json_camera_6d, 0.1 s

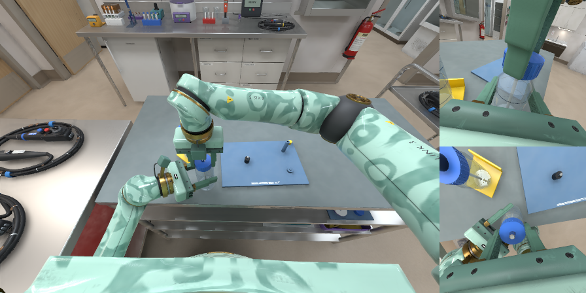R -48 44 455, 0 61 79, 100 -2 1, 47. L -35 79 513, 88 -21 44, 44 71 -55, 57. Camera 533, 0 -61 -79
{"right": {"position": [-0.048, 0.044, 0.455], "rotation": [-0.024, -0.788, 0.615, 1.000, -0.020, 0.013], "gripper": 0.047}, "left": {"position": [-0.035, 0.079, 0.513], "rotation": [0.194, -0.677, -0.710, 0.441, 0.706, -0.553], "gripper": 0.057}}

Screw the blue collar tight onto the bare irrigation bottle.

{"right": {"position": [-0.049, 0.043, 0.457], "rotation": [0.487, -0.687, 0.539, 0.874, 0.389, -0.293], "gripper": 0.037}, "left": {"position": [-0.035, 0.081, 0.513], "rotation": [0.187, -0.682, -0.707, 0.503, 0.685, -0.527], "gripper": 0.047}}
